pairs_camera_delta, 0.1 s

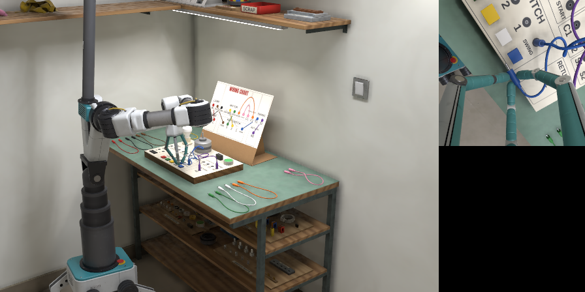R -195 80 2848, 12 93 36, 91 5 -42, 10, tips 0 -10 198, 13 7 199, -8 3 198. Base. Camera 1935, 0 -94 -34

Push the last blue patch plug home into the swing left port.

position x=+18 y=+12 z=-22 rotation rx=+3.0 ry=-1.2 rz=-0.3 grip=-10 thumb thumb_x=+0 thumb_y=+2 thumb_z=-1 index index_x=-9 index_y=-5 index_z=-3 middle middle_x=+4 middle_y=-1 middle_z=-1 | base forward=+0 left=+0 turn_left=+0.0
